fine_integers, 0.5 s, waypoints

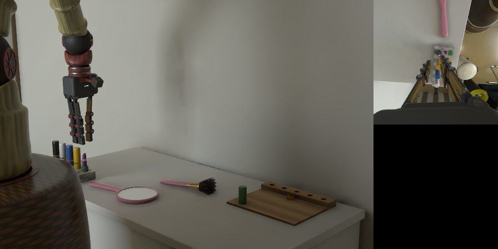R 494 424 129, 2 0 -100, -99 -12 -2, 26. Base. Camera -308 -874 477, 67 71 -21, 73 -69 -1
49430,42367,12866,-23464,20722,-169,2580,0,0,0

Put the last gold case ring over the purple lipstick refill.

57873,24577,12851,-18473,25336,-167,2579,-7,9,4
